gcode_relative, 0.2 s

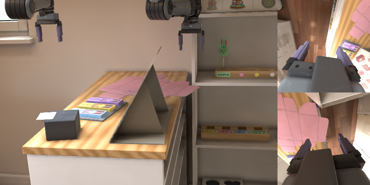R 429 -345 209, 0 0 -100, 0 -100 0, 94. L 238 312 287, 0 0 -100, 0 -100 0, 94. Base. Camera -1454 -532 534, 93 23 -28, 23 -97 -5

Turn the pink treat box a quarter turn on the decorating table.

M100 (base) -1.9 46.7 -0.8
